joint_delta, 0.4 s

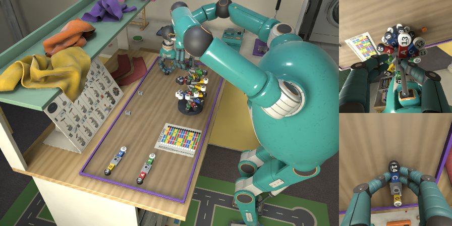R joints 112 58 -106 72 103 -68 37, 616 -280 27, 5 -9 -100, 100 -2 5, 16, tips 0 -18 145, 12 15 147, -12 15 147. L joints 142 37 -98 81 -46 90 -44, 438 -13 247, -20 6 -98, -35 -94 2, 25, tips 0 20 143, 12 -22 147, -12 -22 146. Torso joints 418. Base. Camera 185 1050 930, 23 -72 -66, -95 -30 0

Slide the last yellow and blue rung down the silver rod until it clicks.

R502500500498501498499484t500519492i500485494m500485494 L495498494507494497503506t500506503i500500500m500501500 T499 B500500500
